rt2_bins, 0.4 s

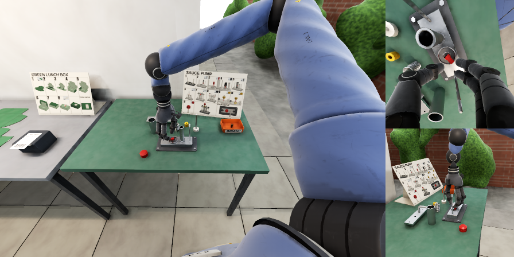R 685 -105 84, -1 0 -100, -65 76 0, 24, tips 0 -24 177, 15 22 178, -15 23 178. Camera 135 -34 608, 69 -26 -67, -36 -93 0

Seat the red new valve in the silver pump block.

0 128 128 125 128 128 128 214 128 128 128 128 128 128 128 128 128
